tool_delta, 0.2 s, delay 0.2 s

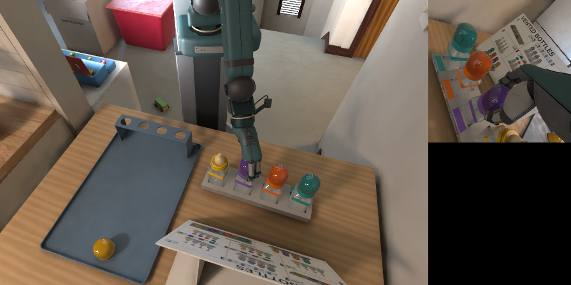R 113 658 409, 2 100 0, 19 0 -98, 53, tips 14 13 124, 22 81 125, 4 81 126. Base. Camera 812, 1 80 60, 100 -2 0

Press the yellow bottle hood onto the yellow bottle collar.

R500500499500500500508t501496500i499504500m500504499 B500500500
